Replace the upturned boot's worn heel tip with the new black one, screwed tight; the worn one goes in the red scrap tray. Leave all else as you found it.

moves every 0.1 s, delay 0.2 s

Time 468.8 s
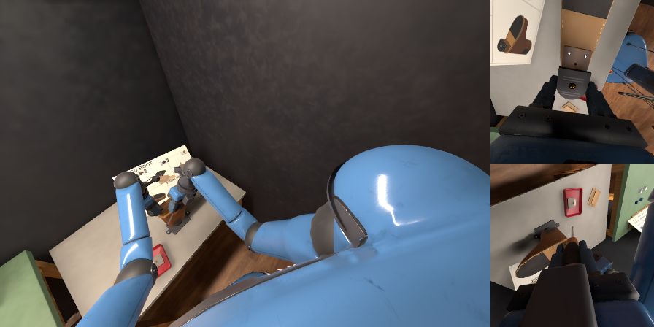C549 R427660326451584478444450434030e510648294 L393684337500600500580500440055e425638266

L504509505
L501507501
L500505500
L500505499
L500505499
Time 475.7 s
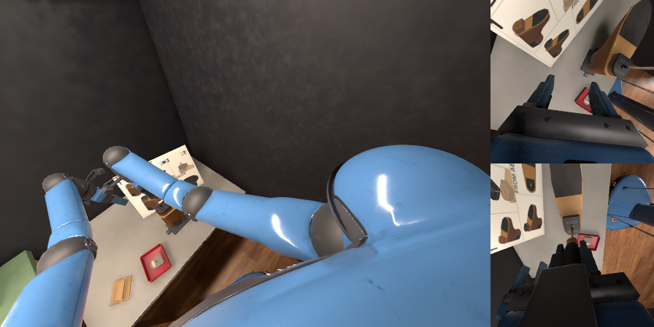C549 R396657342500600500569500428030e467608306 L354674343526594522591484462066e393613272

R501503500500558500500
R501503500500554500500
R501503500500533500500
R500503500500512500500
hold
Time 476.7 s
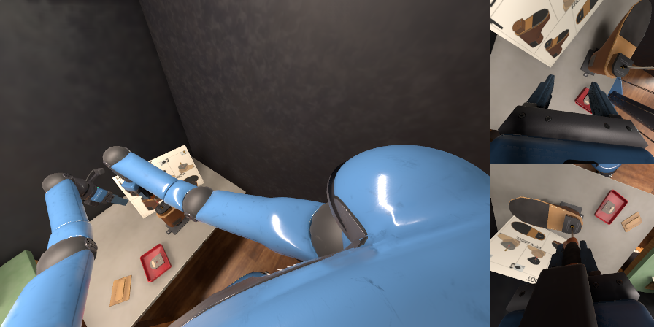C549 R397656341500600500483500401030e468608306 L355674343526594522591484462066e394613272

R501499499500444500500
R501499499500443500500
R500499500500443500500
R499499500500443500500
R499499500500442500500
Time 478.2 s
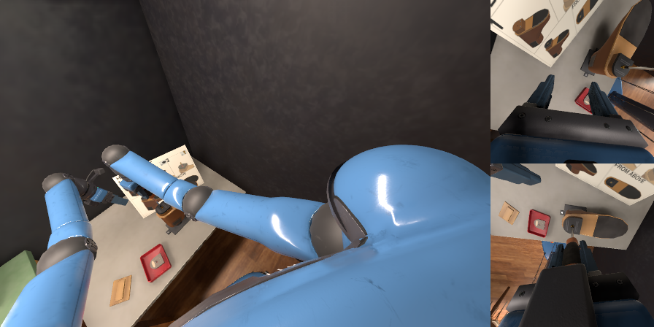C549 R397656341500600500511500599030e467608306 L355675343526594522591484462066e394613272

R501500500500443500500
R501499500500442500500
R500499500500442500500
R500500500500443500500
R500501500500447500500
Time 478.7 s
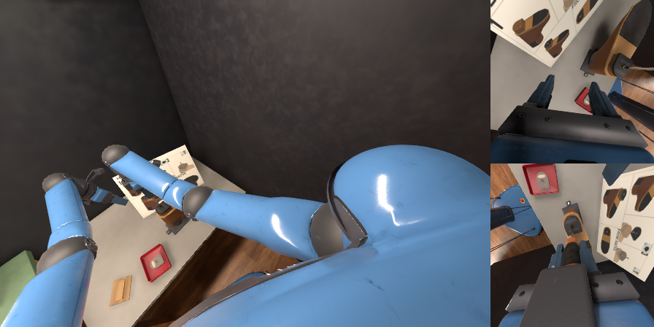C549 R397656341500600500417501555030e467608306 L354674343526594522591484462066e394613272

R501504500500467500500
R501506499500492501500
R501504499500522501500
R500503499500546500500
R499503499500556500500
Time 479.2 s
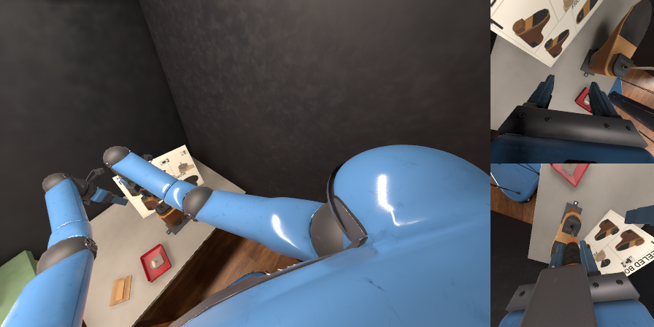C549 R397657341500600500402500522030e468609306 L354674343526594522591484462066e393613272

R499503499500558500500
R500503500499559500500
R500503500499559501500
R500503500500559501500
R500503500500559500500
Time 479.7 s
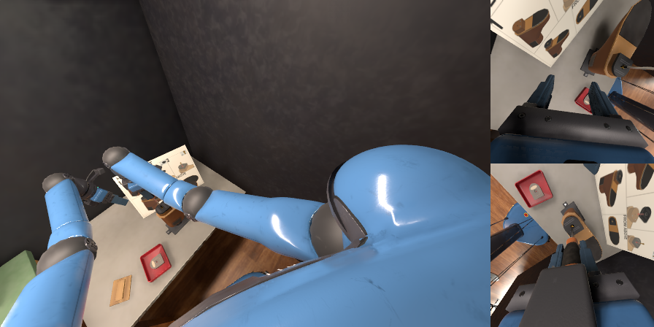C549 R397657341500600500473500596030e467609306 L354674343526594522591484462066e393613272

R500503500500558500500
R500503500500558501500
R500503500500559501500
R500503500499559501500
R500503500499559500500
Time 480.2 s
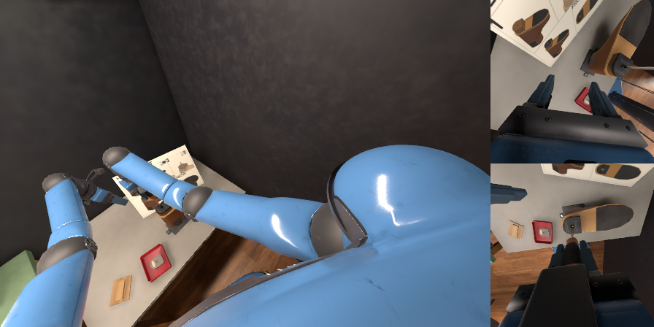C549 R397658341500600501574500567030e467609306 L354674343526594522591484462066e393613272

R500503500500559500500
R500503500500559500500
R500503500500558500500
R501503500500558501500
R501503500500559501500
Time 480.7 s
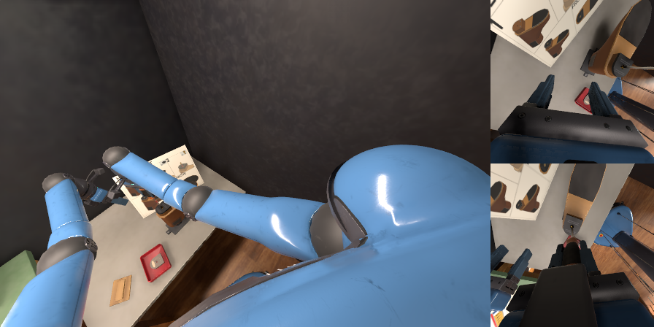C549 R396658342500600500594500465030e467608306 L354674343526594522591484462066e393613272

R500503500500559500500
R500503500500558500500
R501503500500558500500
R501503500500555500500
R501503500500535500500
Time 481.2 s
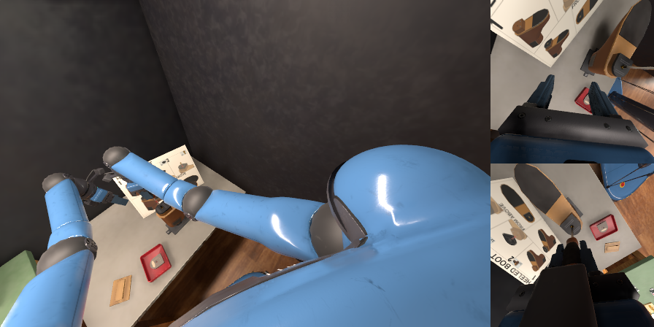C549 R397658342500600500511500401030e467608306 L354674343526594522591484462066e393613272

hold
hold
R500502500500501500500
hold
hold
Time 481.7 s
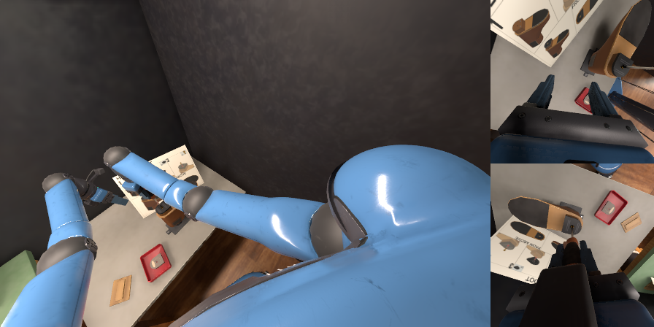C549 R397658342500600500481500402030e467609306 L354674343526594522591484462066e393613272

R500498499
R500495499500496500500
R500495500500476500500
R500497500500454500500
R501498500500445500500
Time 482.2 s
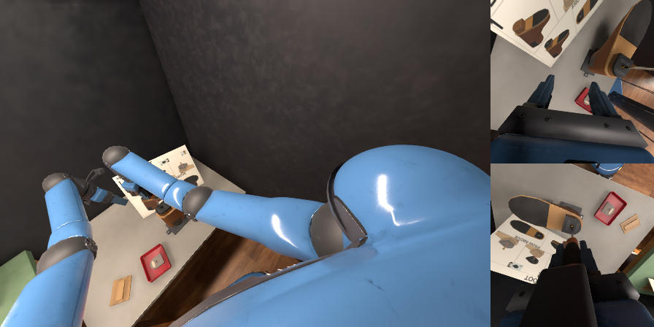C549 R397657341500600500497500400030e468608306 L355675343526594522591484462066e394613272

R501499499500443500500
R500499500500443500500
R500499500500442500500
R500499500500442500500
R500500499500443499500
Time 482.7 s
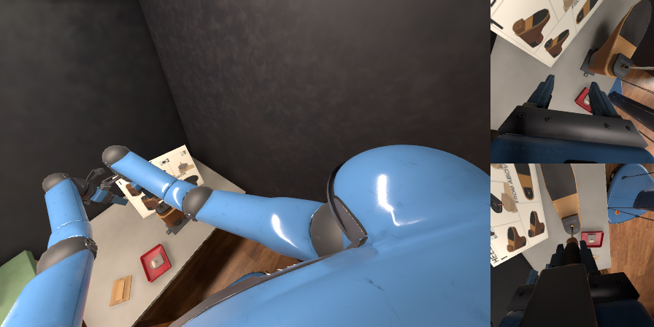C549 R397656342500600500587500450030e468609306 L354674343526594522591484462066e394613272

R500500499500443499500
R500499499500442500500
R500499499500442500500
R501500500500443500500
R501500500500443500500
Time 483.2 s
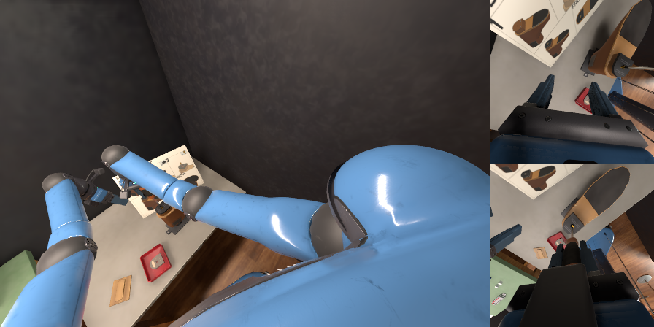C549 R397656341500600500584500555030e467608306 L355674343526594522591484462066e394613272

R501499500500442500500
R500499499500442499500
R500500499500443499500
R500499499500443500500
R501499500500442500500
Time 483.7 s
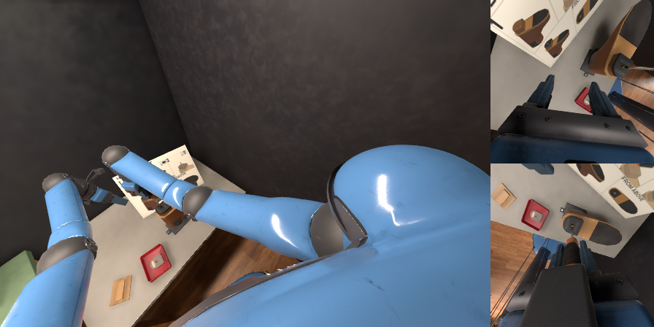C549 R397656341500600500489500599030e467608306 L354674343526594522591484462066e394613272

R501499500500442500500
R501500500500443500500
R501500500500443500500
R501501500500446500500
R500504500500467500500
